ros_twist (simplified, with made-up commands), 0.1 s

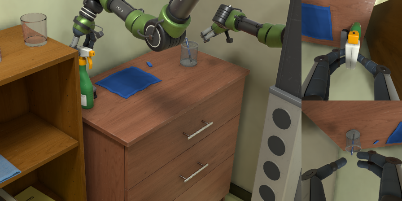R 582 -296 175, 68 -6 -73, 3 100 -6, 21, tips 0 -20 129, 12 19 131, -12 19 131. L 665 296 238, 26 -3 -97, -21 97 -8, 18, tips 0 18 145, 12 -17 146, -12 -17 147. Camera -761 1136 994, 66 -55 -51, -63 -78 3

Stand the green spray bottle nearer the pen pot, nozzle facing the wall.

right_twist: {linear: {x: 0.000, y: 0.000, z: 0.000}, angular: {x: 0.00, y: 0.00, z: 0.00}}
right_gripper: {position: 0.021}
right_thumb: {thumb_x: 0.000, thumb_y: 0.000, thumb_z: 0.000}
right_index: {index_x: 0.000, index_y: 0.000, index_z: 0.000}
right_middle: {middle_x: 0.000, middle_y: 0.000, middle_z: 0.000}
left_twist: {linear: {x: 0.001, y: 0.003, z: 0.062}, angular: {x: 0.00, y: 0.00, z: 0.00}}
left_gripper: {position: 0.003}
left_thumb: {thumb_x: 0.000, thumb_y: 0.000, thumb_z: 0.000}
left_index: {index_x: 0.000, index_y: 0.000, index_z: 0.000}
left_middle: {middle_x: 0.000, middle_y: 0.000, middle_z: 0.000}
